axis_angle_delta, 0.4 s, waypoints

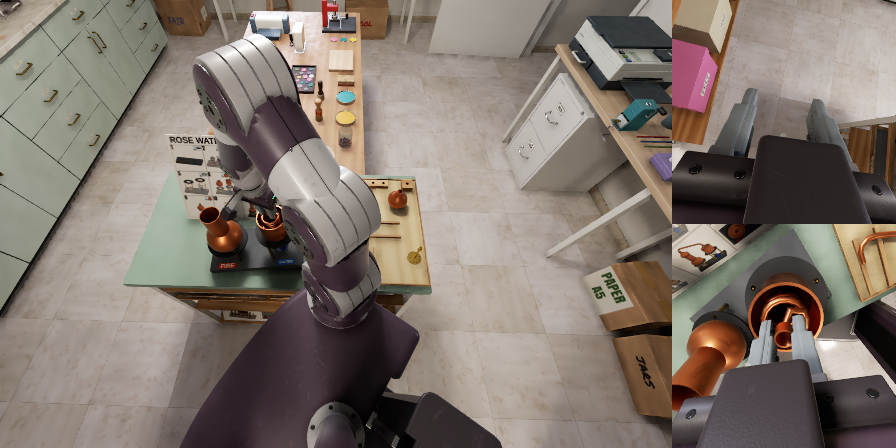R 366 -290 239, 2 -11 -99, -97 -22 0, 19. L 354 393 244, 58 40 -71, 57 -82 1, 52. Base. Head -55 60. Camera -20 -55 877, 28 -41 -86, -82 -57 0

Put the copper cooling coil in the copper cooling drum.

right position: 0.0 0.0 -1.2; rotation: -0.34 -0.91 0.23 0.1; gripper: 0.0
left position: 0.0 0.0 0.0; rotation: 0.99 0.10 0.07 0.1
base: 0.0 0.0 0.0
